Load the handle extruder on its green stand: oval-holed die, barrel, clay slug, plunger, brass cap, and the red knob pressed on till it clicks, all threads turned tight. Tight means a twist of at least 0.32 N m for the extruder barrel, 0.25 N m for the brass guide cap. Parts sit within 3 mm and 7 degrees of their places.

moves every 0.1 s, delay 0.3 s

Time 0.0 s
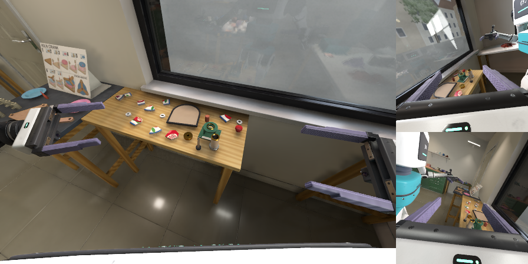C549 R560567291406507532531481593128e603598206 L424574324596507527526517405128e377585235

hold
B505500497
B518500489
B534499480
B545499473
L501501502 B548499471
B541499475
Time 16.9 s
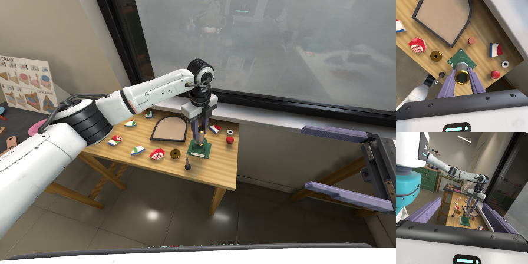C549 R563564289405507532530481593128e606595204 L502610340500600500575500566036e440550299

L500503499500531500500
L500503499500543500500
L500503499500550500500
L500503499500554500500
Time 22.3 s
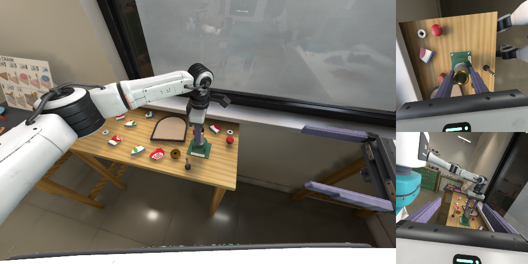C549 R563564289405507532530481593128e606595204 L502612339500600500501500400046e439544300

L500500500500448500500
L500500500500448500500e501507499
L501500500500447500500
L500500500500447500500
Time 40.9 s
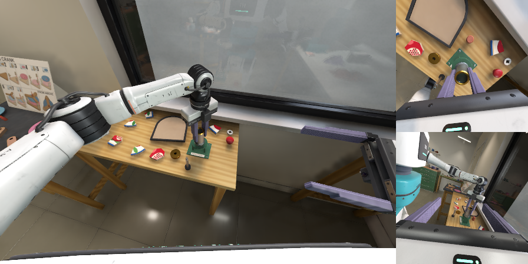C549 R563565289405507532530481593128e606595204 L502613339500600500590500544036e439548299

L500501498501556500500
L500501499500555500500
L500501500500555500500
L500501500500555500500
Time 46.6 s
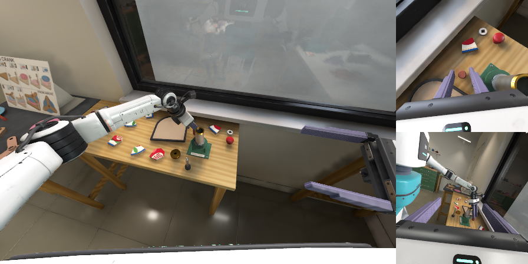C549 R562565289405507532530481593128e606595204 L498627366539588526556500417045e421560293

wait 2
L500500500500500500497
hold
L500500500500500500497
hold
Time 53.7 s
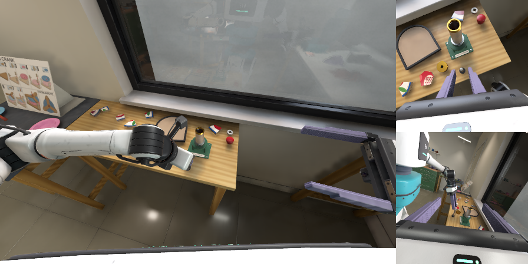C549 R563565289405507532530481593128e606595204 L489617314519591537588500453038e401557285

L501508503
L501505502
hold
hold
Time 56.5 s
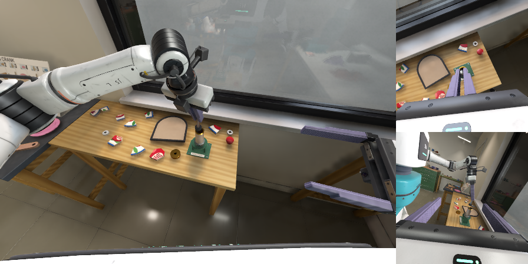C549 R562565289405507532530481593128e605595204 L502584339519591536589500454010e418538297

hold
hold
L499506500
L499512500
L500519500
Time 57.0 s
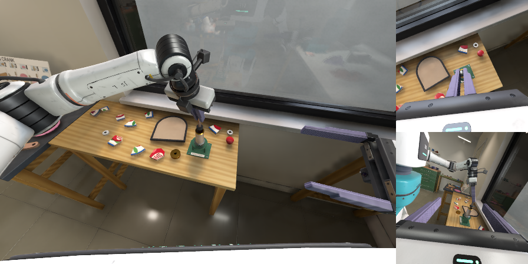C549 R563565289405507532530481593128e606595204 L502585340519591537589500454010e419539297

L500522500
L500519500
L500513500
L500509500
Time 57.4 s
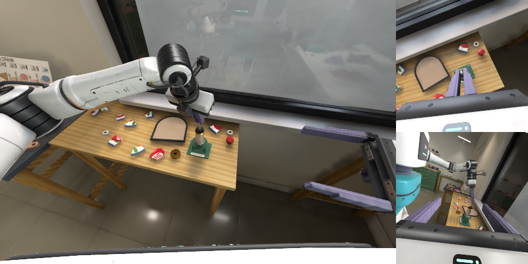C549 R563565289405507532530481593128e606595204 L502591340519591537589500454010e418543296

L500507500
L500505500
hold
hold
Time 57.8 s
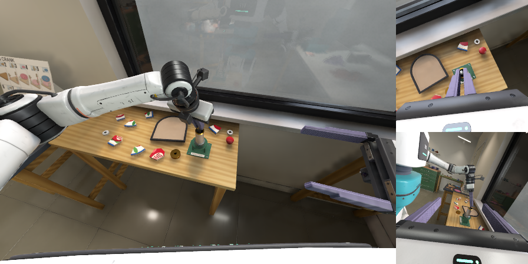C549 R563565289405507532530481593128e606595204 L502597340519591537589500454010e418545296

L500500500
hold
hold
hold
L500500501500500500540
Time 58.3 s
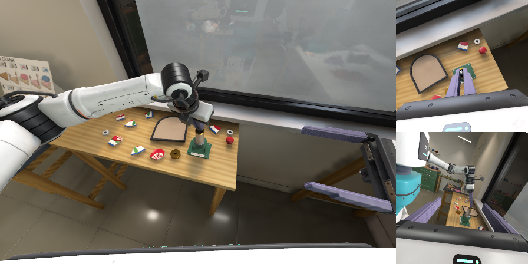C549 R563565289405507532530481593128e606595204 L502597341519591537589500454010e418545296

L500500501500500500540
L500500500500500500540
L500500500500500500540
L500500500500500500540
L500500500500500500522
hold
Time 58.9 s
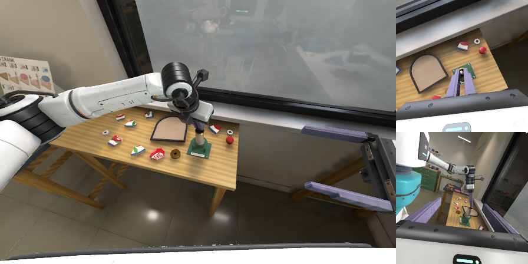C549 R563565289405507532530481593128e606595204 L502597341519591537589500454033e418545296

hold
hold
L499495499
L497488497
L492477493499500501500
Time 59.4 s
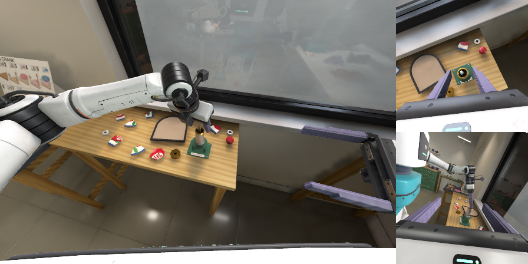C549 R563565289405507532530481593128e606595204 L502597341519591537589500454065e418545296

L485470489497501502500
L475486487494502504500
L465513488491503506500
L464535490489503507500
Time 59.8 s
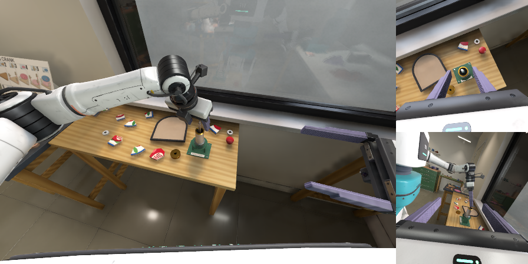C549 R563565289405507532530481593128e606595204 L500590338518592536589500454065e415540296

L469544493488503507500
L475548495488504507500
L477549496488504507500
L480547496489503507500
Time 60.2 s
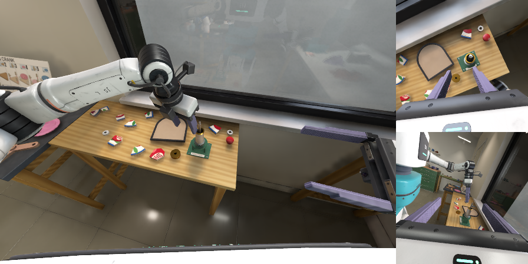C549 R562565289405507532530481593128e606595204 L486597334512597522587501450065e409544293

L484543497491503506500
L489534499494502504500
L494525499497501502500
L497513499
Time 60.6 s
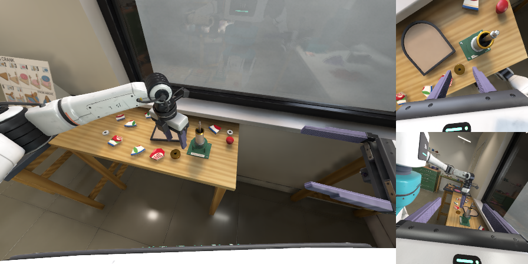C549 R562565289405507532530481593128e606595204 L477617332502600504584500445065e410551292

L499504500
hold
hold
L500506500
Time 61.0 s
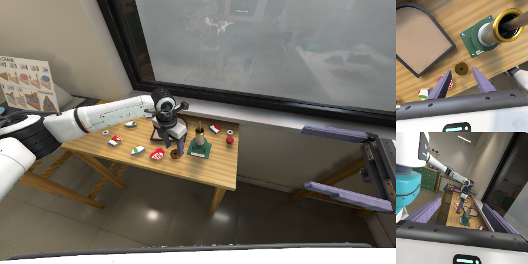C549 R563565289405507532530481593128e606595204 L474626331500600500583500444065e411554291

L500513500
L500516500
L499514501
L499512500
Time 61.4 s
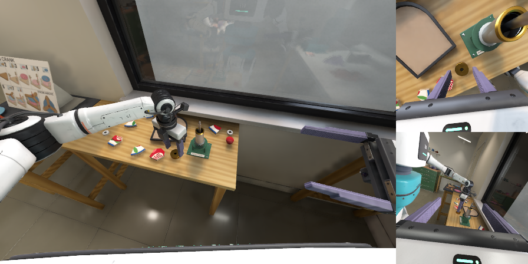C549 R562565289405507532530481593128e606595204 L474629331500600500583500444065e411555291

L500510500
L500506500
hold
hold
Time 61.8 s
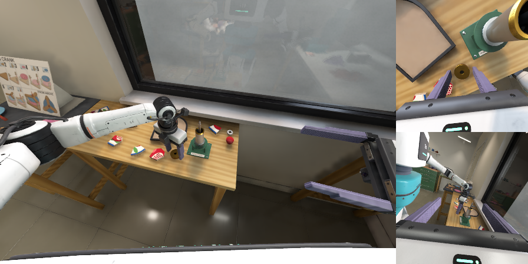C549 R563565289405507532530481593128e606595204 L474635331500600500583500444065e412558291

hold
L500500500500500500460
L500500500500500500460
L500500500500500500460
hold
L500500500500500500460
L500500500500500500490
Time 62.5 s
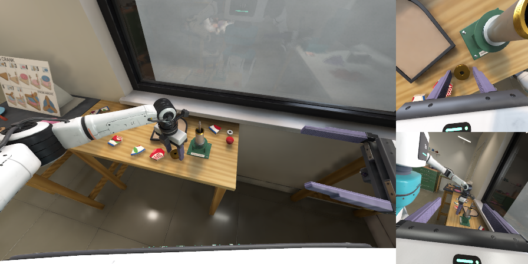C549 R563565289405507532530481593128e606595204 L474635331500600500583500444064e412558291

L501495501500499500490
L501487501500498500490
L504475501500492500500
L507464502500482500500
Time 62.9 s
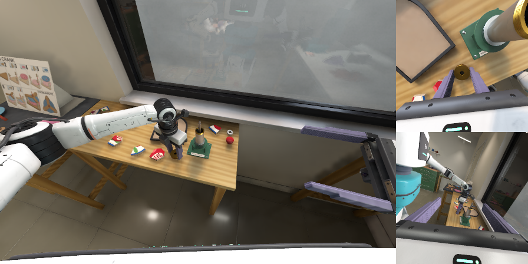C549 R563565289405507532530481593128e606595204 L474635331500600500583500444047e412558291

L511456503499473500500
L514452504499466500500
L517450505500462500500
L519450505500459500500
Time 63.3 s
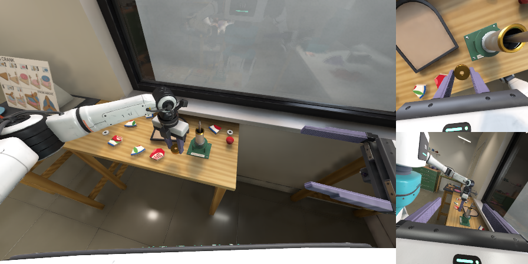C549 R563565289405507532530481593128e606595204 L477620332500600500594500467047e413552293

L520452506500458500500
L521453506499458500500e523470509
L524453507499459500500e526463508
L526454508500460501500e530461505
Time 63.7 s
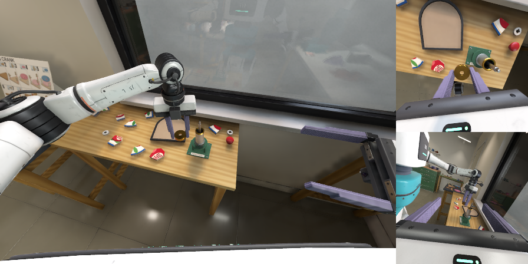C549 R563565289405507532530481593128e606595204 L485599335500600500597500526047e421543297

L528466508500463501500e531466502
L529485508500467500500
L523501507501475500500
L512514504501485500500
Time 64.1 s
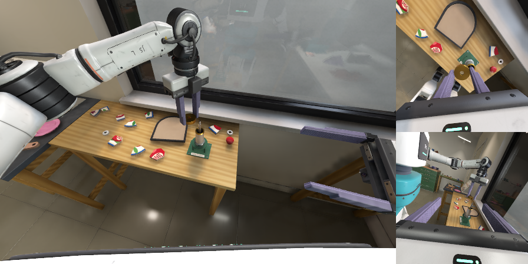C549 R563565289405507532530481593128e606595204 L496580338500600499565501576047e434528300

L503514501500493499500
L500508500500498499500
hold
L500500500
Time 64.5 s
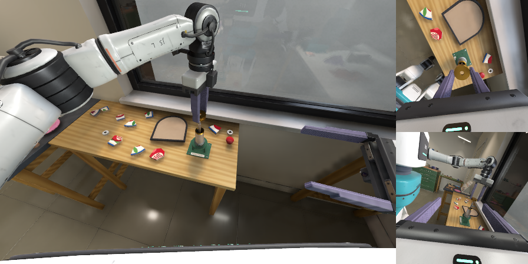C549 R562565289405507532530481593128e605595204 L502583340500600499543501590047e440528300

hold
L500504500
L500512499
L501521499
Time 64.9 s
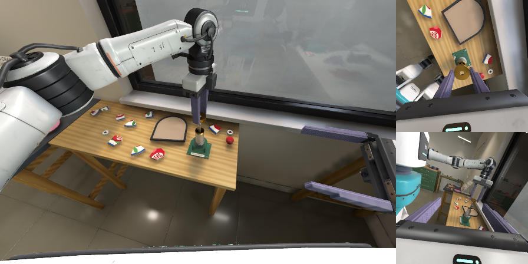C549 R562565289405507532530481593128e606595204 L502584340500600499543500590047e440528300

L501528499
L500529500
L500525500
L500518500
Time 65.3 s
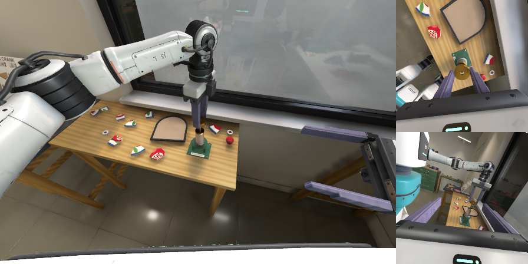C549 R563565289405507532530481593128e606595204 L503592340500600499544501590047e439533300

L500513500
L500508500500508500500
L500503500500523500500
L500503500500538500500
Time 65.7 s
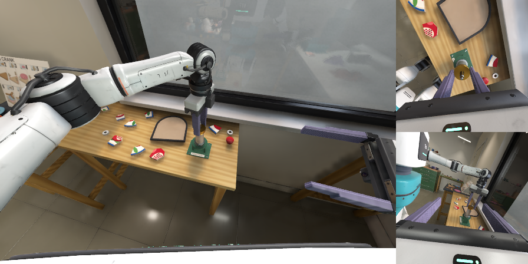C549 R563565289405507532530481593128e606595204 L502601340500600499544501590047e439537300

L500503500500548500500
L500503500500553500500
L500503500500554499500
L500503500500554499500
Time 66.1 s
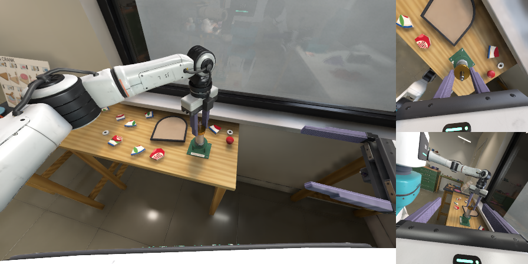C549 R563565289405507532530481593128e606595204 L502601340500600499581500558047e439537300

L500503500500555499500
L500503500500555499500
L500503500500554499500
L500503500500554499500
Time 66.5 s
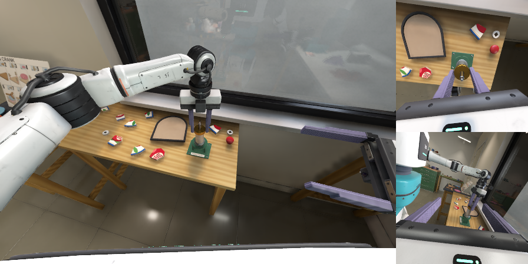C549 R563565289405507532530481593128e606595204 L502601340500600499598500481047e439536300

L500503500500555499500
L500503500500555499500
L500503500500555499500
L500503500499554500500
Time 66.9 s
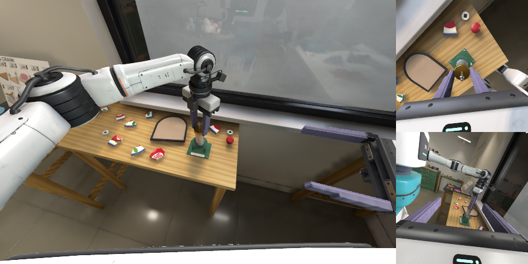C549 R563565289405507532530481593128e606595204 L502601340500600500555500416047e439536300

L500503500499554500500
L500503500500555500500
L500503500500555500500
L500503500499554500500
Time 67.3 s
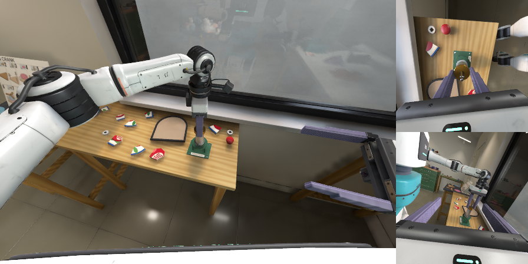C549 R563565289405507532530481593128e606595204 L502602340500600500478500403047e439536300

L500503500500554500500
L500503500500555500500
L500503500500555500500
L500503500500555500500
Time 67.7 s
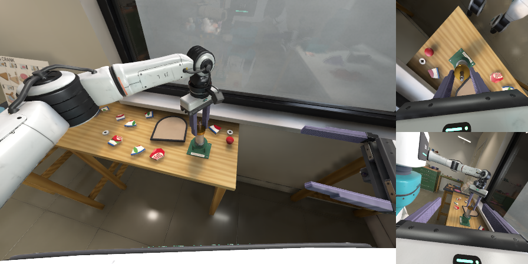C549 R563565289405507532530481593128e606595204 L502602340500600500414500449047e439536300

L500503500500554500500
L500503500500551500500
L500503500500546500500
L500503500500534500500
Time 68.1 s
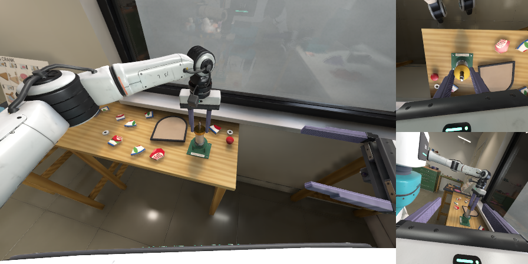C549 R563565289405507532530481593128e606595204 L502602340500600500404500527047e439535300

L500503500500516500500
hold
L500503500500501500500
hold
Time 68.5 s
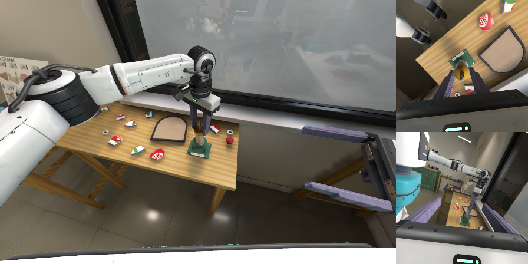C549 R563565289405507532530481593128e606595204 L502602340500600500427500568047e439535300

L500500500500500500500
hold
hold
hold
L500500500500500500510
L500500500500500500509
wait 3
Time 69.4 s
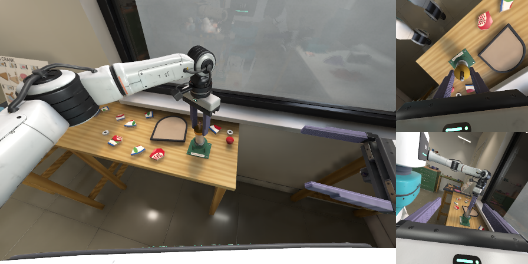C549 R563565289405507532530481593128e606595204 L502602340500600500427500569047e439535300

hold
L500501500500495500500
L500502500500481500500
L500502500500466500500
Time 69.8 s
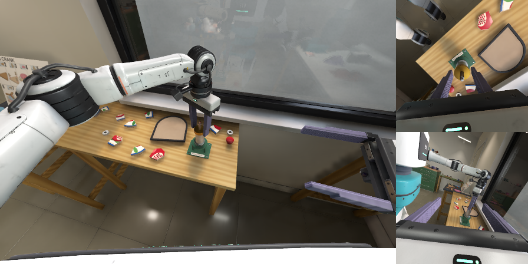C549 R563565289405507532530481593128e606595204 L502602340500600500427500569056e439535300

L499501500500455500500
L499501500500450500500
L500500500500448500500
L500500500500447500500
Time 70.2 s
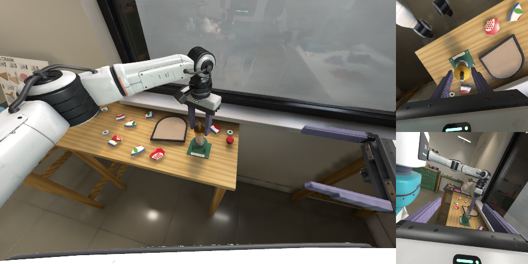C549 R563565289405507532530481593128e606595204 L502602340500600500408500539056e439536300

L500500500500447500500
L500500499500447500500
L500500499499448500500
L500500500499448500500
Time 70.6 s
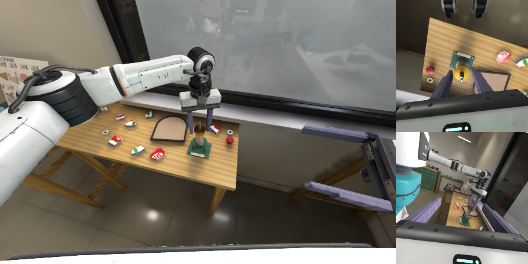C549 R563565289405507532530481593128e606595204 L502602340500600500407500462056e439536300

L500500500500447500500
L500500499500447500500
L500500499500448500500
L500500500500448500500
